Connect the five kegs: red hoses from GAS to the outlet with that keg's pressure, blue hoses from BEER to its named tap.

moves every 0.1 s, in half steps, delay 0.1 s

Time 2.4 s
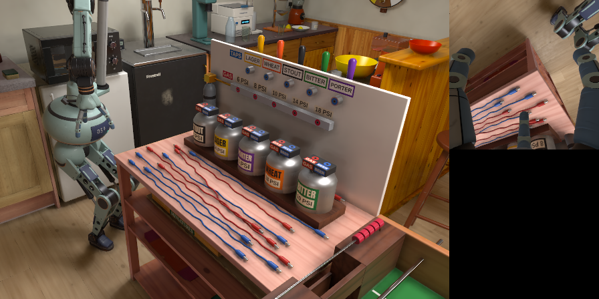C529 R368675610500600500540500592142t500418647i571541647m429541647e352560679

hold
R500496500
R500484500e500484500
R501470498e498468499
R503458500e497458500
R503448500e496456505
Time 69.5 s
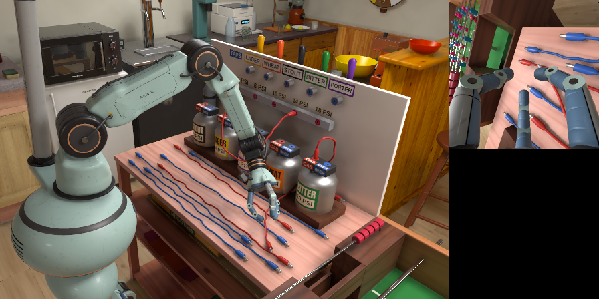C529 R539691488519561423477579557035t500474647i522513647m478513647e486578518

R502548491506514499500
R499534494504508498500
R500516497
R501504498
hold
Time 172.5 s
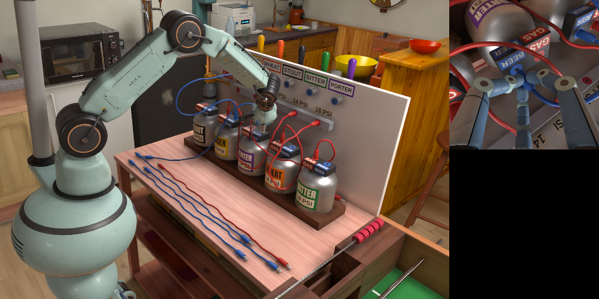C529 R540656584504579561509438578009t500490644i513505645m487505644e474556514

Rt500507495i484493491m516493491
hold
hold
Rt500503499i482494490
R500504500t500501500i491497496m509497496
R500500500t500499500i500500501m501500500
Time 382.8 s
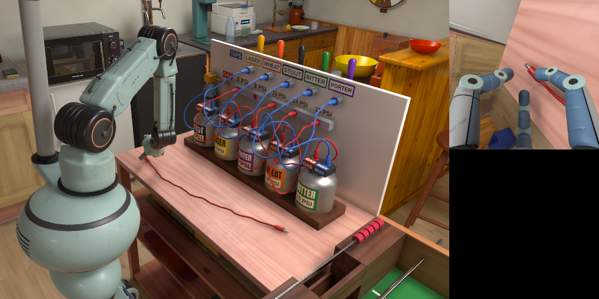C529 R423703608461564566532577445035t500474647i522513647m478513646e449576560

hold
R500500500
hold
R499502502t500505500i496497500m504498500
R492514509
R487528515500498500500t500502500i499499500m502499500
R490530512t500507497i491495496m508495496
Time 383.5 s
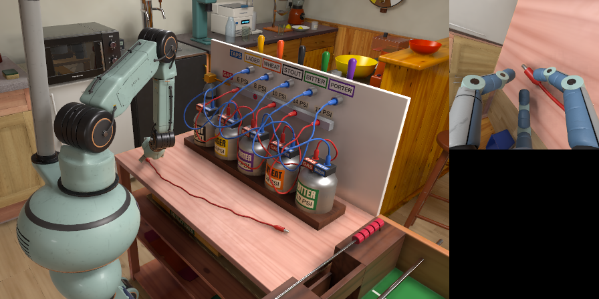C529 R423705609461564566532577445029t500478647i520511647m480512646e448578562

R496526505t500501500i499500500m500499500
R500522500t500506498i493496497m506496498
R500520500t500508497i490495495m509495496
R500512500t500498501i502502501m498502501
Ri505505503m496505503
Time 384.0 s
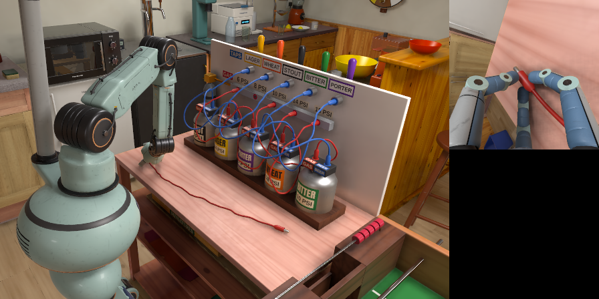C529 R421712610461564566533577445013t500486644i514505644m486505644e448585565

R500504500t500493503i506507504m495508504
Rt500497501i506508504m495508504
Rt500505500i504507503m496507503
Ri503505502m497506502
R497508500t500506500
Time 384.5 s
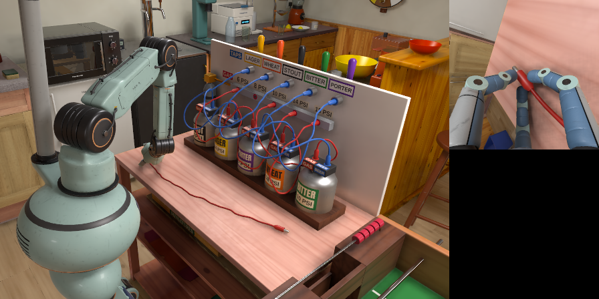C529 R421712610461564566533577445017t500482647i515505645m485505645e448584565

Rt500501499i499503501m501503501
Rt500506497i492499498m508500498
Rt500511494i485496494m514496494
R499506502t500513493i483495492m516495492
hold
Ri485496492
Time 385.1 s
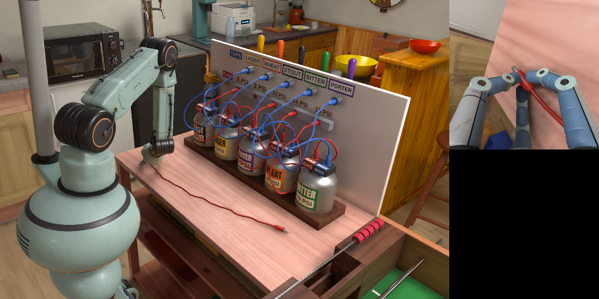C529 R421712610461564566533577445011t500486645i513503644m487503644e448585565

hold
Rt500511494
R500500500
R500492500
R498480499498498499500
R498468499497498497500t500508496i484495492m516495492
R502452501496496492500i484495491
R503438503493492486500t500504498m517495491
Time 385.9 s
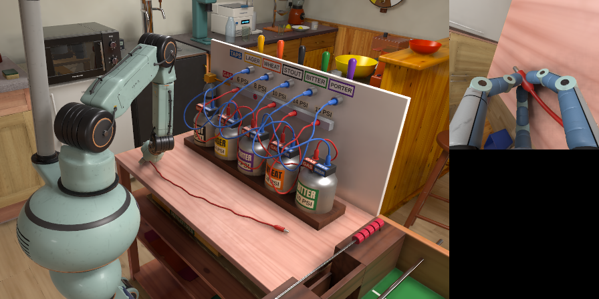C529 R421708610461565565534576444009t500490643i513504644m487503644e447580563

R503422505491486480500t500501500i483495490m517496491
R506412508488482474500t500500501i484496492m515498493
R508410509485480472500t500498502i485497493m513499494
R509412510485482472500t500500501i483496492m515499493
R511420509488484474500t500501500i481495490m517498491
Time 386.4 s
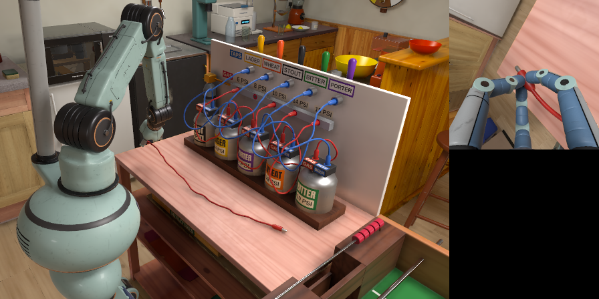C529 R423685612468579552558560444006t500492643i513504644m488502644e436551548

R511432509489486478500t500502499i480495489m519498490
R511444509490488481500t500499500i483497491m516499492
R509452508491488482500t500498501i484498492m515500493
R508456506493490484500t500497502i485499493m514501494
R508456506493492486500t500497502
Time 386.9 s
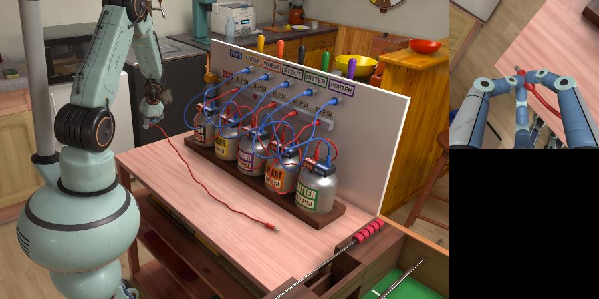C529 R426669614479588542574542448006t500492643i513504644m488503644e429540538

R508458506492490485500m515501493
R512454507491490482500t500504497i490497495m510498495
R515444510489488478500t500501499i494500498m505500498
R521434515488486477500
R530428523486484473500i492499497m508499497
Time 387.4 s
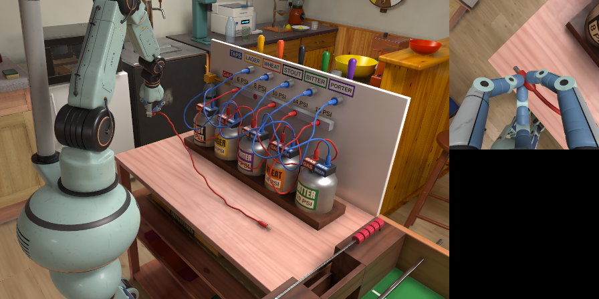C529 R429656616489593535584528453007t500492643i513504644m487504644e426536533

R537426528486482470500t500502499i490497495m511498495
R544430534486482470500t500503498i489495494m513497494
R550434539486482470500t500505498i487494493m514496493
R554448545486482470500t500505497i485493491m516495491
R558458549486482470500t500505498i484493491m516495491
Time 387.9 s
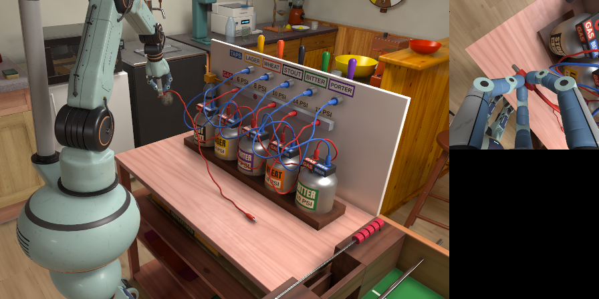C529 R442636626511597521595496468006t500493642i512504645m488503644e424537535

R563468552486482470500t500505497i484494491
R566478555487482469500
R566492555487482469500
R566502555487482471500
R566518555487480471500
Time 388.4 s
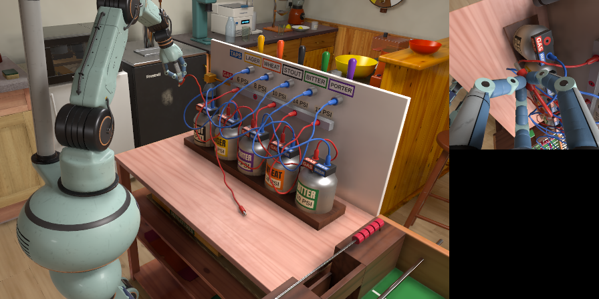C529 R458629638533594513594469485004t500495641i512505645m487501644e425546547

R563534552487480469500
R555550546487480469500
R545564540487482471500
R533568530489484475500m516498492
R522564521493488481500
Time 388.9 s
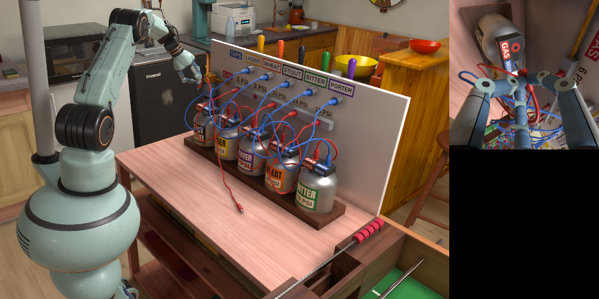C529 R476641652556582510582443508004t500495641i511506645m487499644e427568564

R513550513496492489500
R506536508
R503520503
R500508500501500498500
R500500500
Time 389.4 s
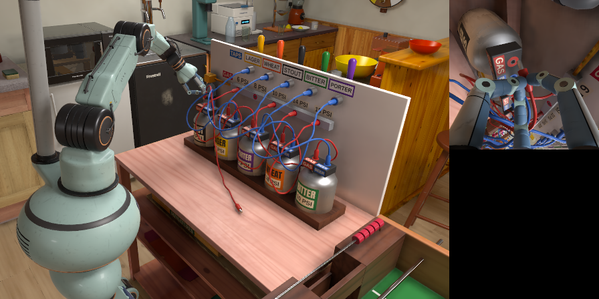C529 R479651655561578510577438513003t500496641i510506644m487499644e427573567

hold
hold
hold
hold
hold
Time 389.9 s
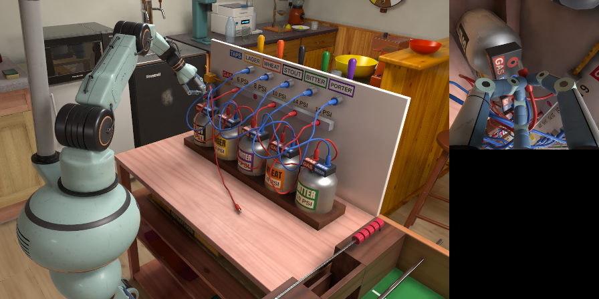C529 R479651655562578510577437513003t500496641i510506644m487499644e427573567

hold
R500502500492494494500
R500504500485490487500
R499506502479486485500
R499508502476484482500
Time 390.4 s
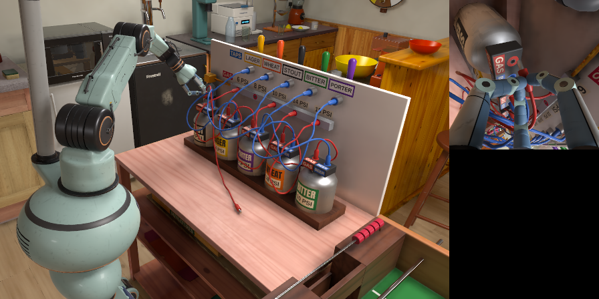C529 R479651655565576509573435519003t500496641i510506644m487499644e427575568

R499508502474482478500
R497508500474482478500
R497508500475482480500t500501499i488492492m515501493
R498510499475484480500
R498508499478486482500t500502499m515500492
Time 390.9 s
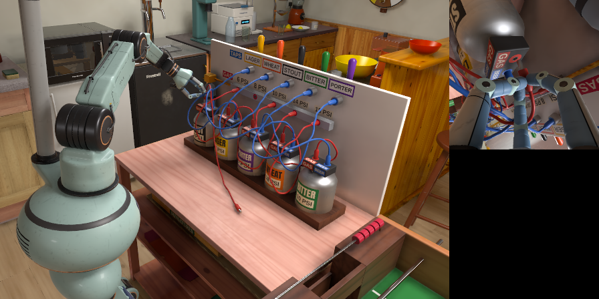C529 R479653655578562504553431549003t500496641i510506644m488498643e422583572

R497508500485488487500i487492491
R500504500492494494500
R500502500497498497500
hold
hold
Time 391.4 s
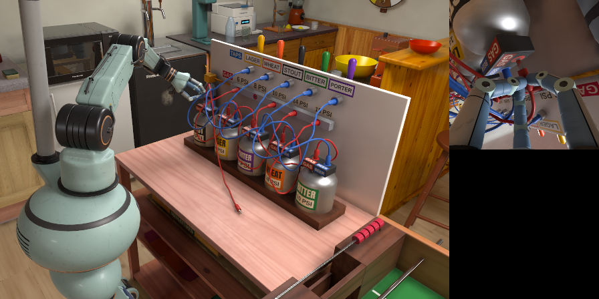C529 R479654655583556504544432559003t500496641i510506644m488498643e421584572

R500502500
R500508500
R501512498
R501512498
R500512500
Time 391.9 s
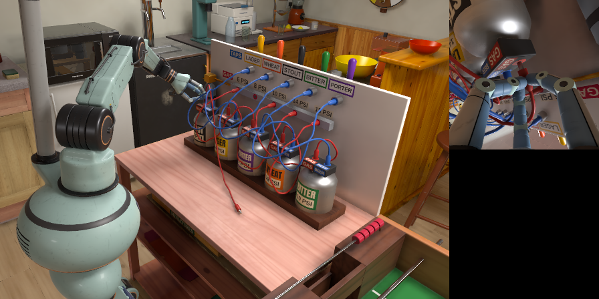C529 R479656655583556504543432559003t500496641i510506644m487498643e421585573

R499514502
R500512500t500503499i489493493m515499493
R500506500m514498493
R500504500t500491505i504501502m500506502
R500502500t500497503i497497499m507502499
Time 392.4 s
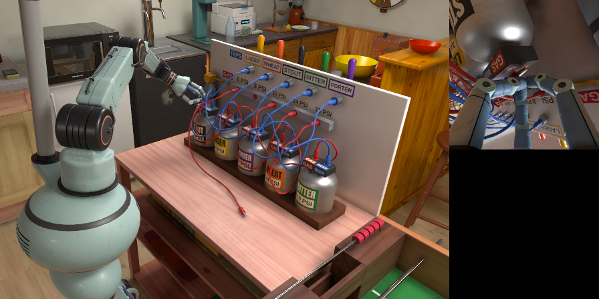C529 R478659655583556504544432559000t500496641i506505643m490500643e421586573

Rt500493504i503500501m501505501
Rt500500501i498498500m504500499
Rt500495503i505502504m496503503
Rt500496502i504502503
hold
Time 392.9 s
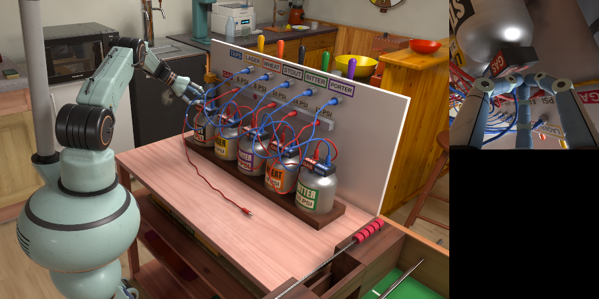C529 R479659655583556504544432559008t500488646i510506646m490506646e421587573

hold
hold
hold
hold
hold
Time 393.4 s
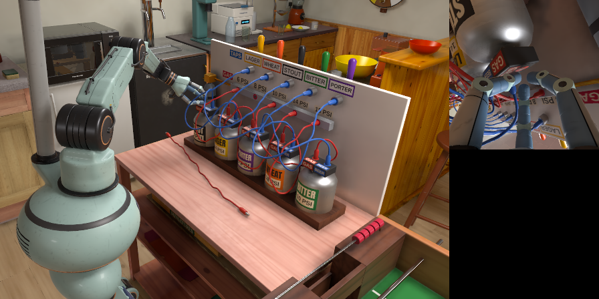C529 R478659655583556504544432559011t500486646i512507647m488507647e421587573

hold
hold
hold
hold
R498496499t500496500i503502500m497502500
R496492499t500488500i511506500m489506500
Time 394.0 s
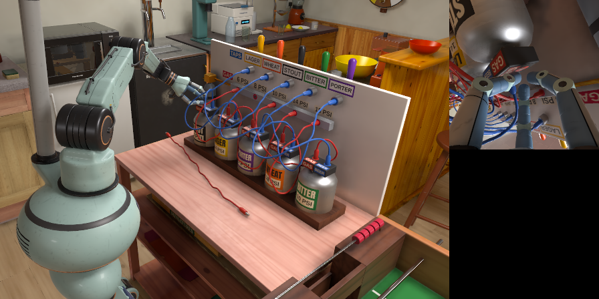C529 R478659655583556504544432559011t500486646i512507647m488507647e421587573

R488486498m490506500
R481480495499500502500
R472468484496498502500
R463458469492496504500
R460454445485492508500
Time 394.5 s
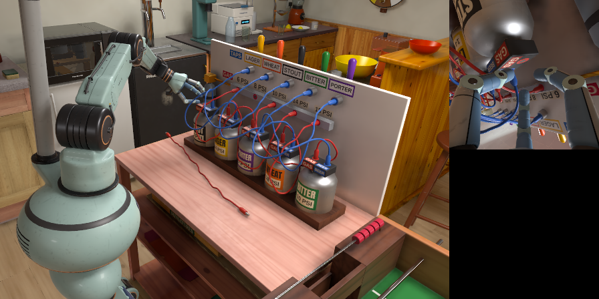C529 R473653652582557504543434561035t500475647i522512647m478513647e419577570

R459456424478488513500
R463466410474488515500
R470476402470486517500
R477484403470486517500
R481490401470486517500
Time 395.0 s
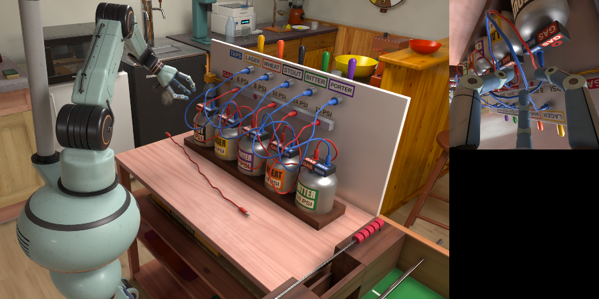C529 R464644632575566501542451577035t500475647i522513647m478513647e417556557

R486496398469484518500
R492500397467484517500
R499508398467486517500
R506514399469486518500
R515520401470486517500
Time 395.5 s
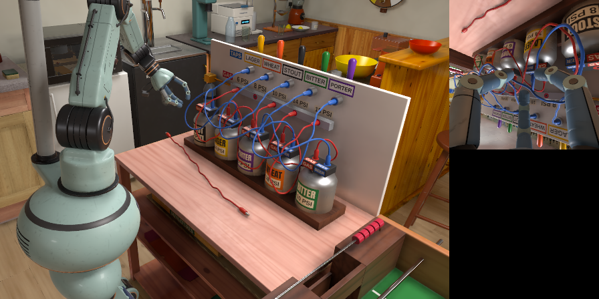C529 R461644602564576491533484593035t500475647i522513647m478513647e420539539

R522526401470486517500
R528532407469484518500
R535536412469484518500
R539540415469486516500
R544542419469486516500
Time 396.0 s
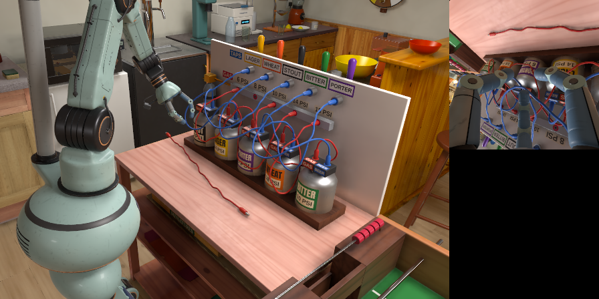C529 R467651578555581479520512597035t500475647i522513647m478513647e425535532

R548546423470484517500
R551548426470484517500
R553550430472484515500
R555552434472484515500
R557554435472484515500
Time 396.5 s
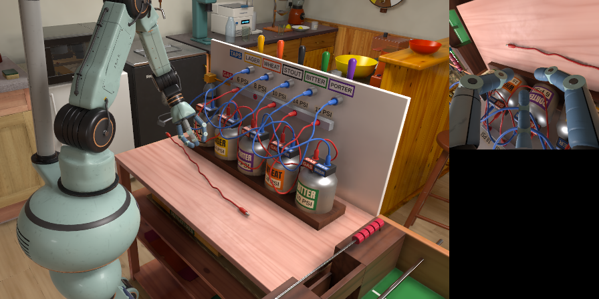C529 R482665555546581463499542591035t500475647i522513647m478513647e438541535

R558556436472484515500
R559558442472484515500
R560560446470484514500
R562562450470484514500
R564564454472484515500
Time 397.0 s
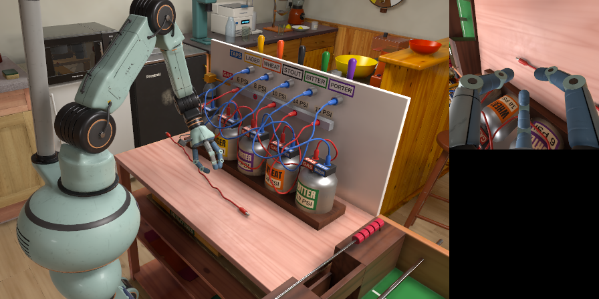C529 R498681538540575447478564574035t500475647i522513647m478513647e455556542

R566568461472484515500
R566570471473484514500
R557564485477486512500
R545552496481488510500
R533538504488492505500
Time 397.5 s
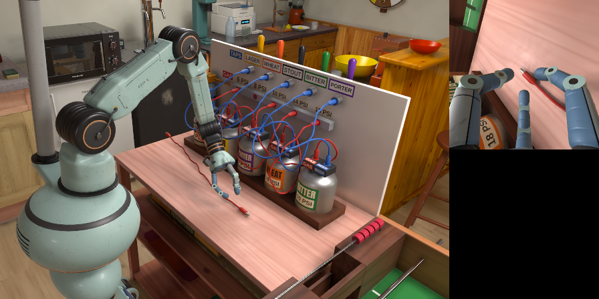C529 R513698529538567436460574554035t500475647i522513647m478513647e469574545

R523528504494496501500
R512514505
R503504503500498500500
hold
hold
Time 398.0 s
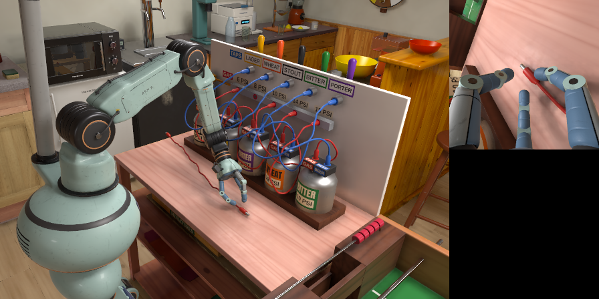C529 R519704530539564433456576548035t500475647i522513647m478513647e472583547

hold
R500500500
R505508494t500503499i496498499m504498499
R511522483t500513495i483491492m517490492
R513532482t500503499i495498498m505497498
R506530489t500513494i484491491m516491491
